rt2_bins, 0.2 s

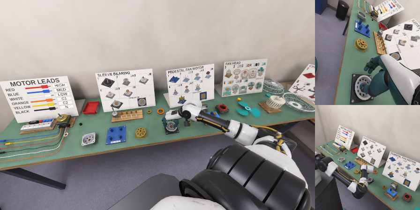R 371 -360 79, 0 0 -100, 76 65 0, 37, tips 15 21 125, 24 73 125, 6 73 125, -9 40 66, -21 39 60. Base. Head -34 45. Camera 62 -51 708, 58 -39 -72, -56 -83 0

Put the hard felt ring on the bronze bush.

0 128 128 128 128 128 128 157 128 128 128 128 128 128 128 128 128 128 128 128 128 128 128 129 129 129 128 128
